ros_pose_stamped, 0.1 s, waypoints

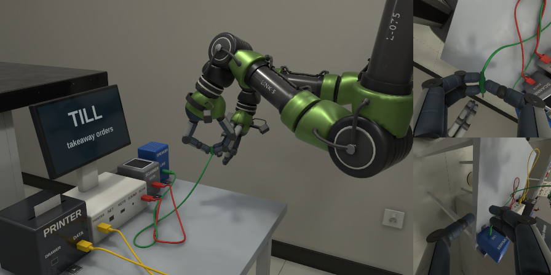R 562 62 72, -12 72 -68, -36 61 71, 25, tips 0 -22 145, 12 20 147, -12 20 147. L 478 204 142, -7 -13 -99, 74 66 -14, 4, tips 0 11 128, 12 -11 130, -12 -9 130. Base. Camera -101 824 461, 66 -68 -31, -72 -69 0
right_pose: {position: {x: 0.5617, y: 0.0621, z: 0.0721}, orientation: {x: -0.191, y: 0.897, z: 0.398, w: 0.017}}
right_gripper: {position: 0.0251}
right_thumb: {thumb_x: 0.0000, thumb_y: -0.0218, thumb_z: 0.1455}
right_index: {index_x: 0.0115, index_y: 0.0205, index_z: 0.1468}
right_middle: {middle_x: -0.0115, middle_y: 0.0203, middle_z: 0.1468}
left_pose: {position: {x: 0.4784, y: 0.2040, z: 0.1415}, orientation: {x: -0.405, y: -0.911, z: 0.074, w: 0.008}}
left_gripper: {position: 0.0039}
left_thumb: {thumb_x: 0.0000, thumb_y: 0.0112, thumb_z: 0.1283}
left_index: {index_x: 0.0115, index_y: -0.0105, index_z: 0.1305}
left_middle: {middle_x: -0.0115, middle_y: -0.0090, middle_z: 0.1302}
base: {forward: 0.0000, left: 0.0000, turn_left: 0.000}

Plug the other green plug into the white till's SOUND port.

right_pose: {position: {x: 0.5624, y: 0.0619, z: 0.0721}, orientation: {x: -0.186, y: 0.899, z: 0.396, w: 0.017}}
right_gripper: {position: 0.0253}
right_thumb: {thumb_x: 0.0000, thumb_y: -0.0211, thumb_z: 0.1454}
right_index: {index_x: 0.0115, index_y: 0.0200, index_z: 0.1467}
left_pose: {position: {x: 0.4275, y: 0.2312, z: 0.1721}, orientation: {x: -0.281, y: -0.953, z: 0.111, w: 0.013}}
left_gripper: {position: 0.0000}
left_thumb: {thumb_x: 0.0000, thumb_y: 0.0056, thumb_z: 0.1254}
left_index: {index_x: 0.0115, index_y: -0.0053, index_z: 0.1274}
left_middle: {middle_x: -0.0115, middle_y: -0.0033, middle_z: 0.1274}
base: {forward: 0.0000, left: -0.0003, turn_left: 0.000}
